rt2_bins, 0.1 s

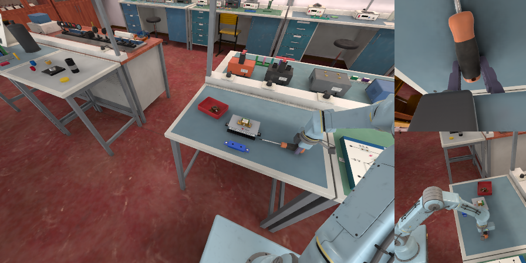R 568 -34 17, 1 1 -100, 100 1 1, 32. Camera 12 217 599, 60 28 -75, 42 -91 0

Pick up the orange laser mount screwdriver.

0 133 132 137 119 128 127 177
